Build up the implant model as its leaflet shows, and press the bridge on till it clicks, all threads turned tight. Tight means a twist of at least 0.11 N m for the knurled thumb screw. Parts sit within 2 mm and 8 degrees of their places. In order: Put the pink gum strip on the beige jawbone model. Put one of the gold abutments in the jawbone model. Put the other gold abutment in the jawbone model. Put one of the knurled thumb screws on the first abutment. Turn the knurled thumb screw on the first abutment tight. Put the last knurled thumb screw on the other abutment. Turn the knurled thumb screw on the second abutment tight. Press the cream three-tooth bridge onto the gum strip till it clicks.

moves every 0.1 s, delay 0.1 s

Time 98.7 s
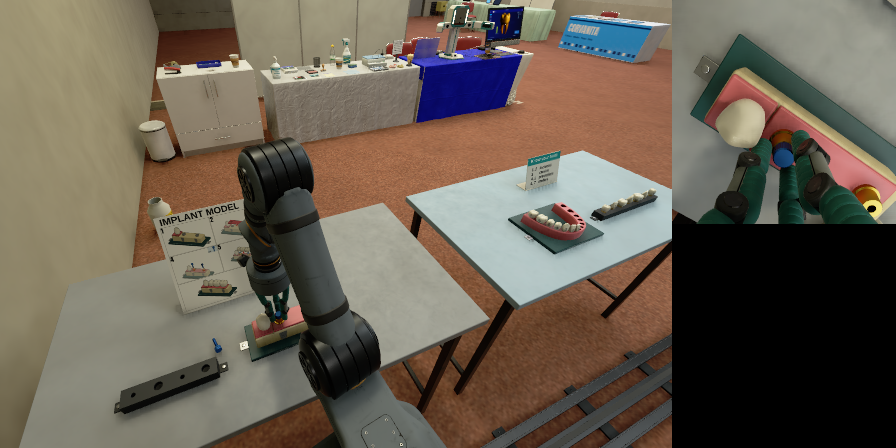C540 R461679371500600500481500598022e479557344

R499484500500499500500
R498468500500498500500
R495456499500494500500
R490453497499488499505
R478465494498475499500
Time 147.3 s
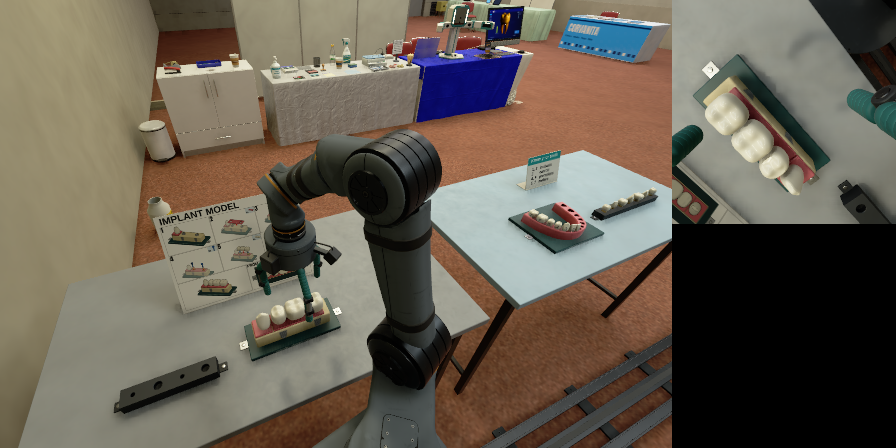C540 R478647361500600500542500409128e516547326

done
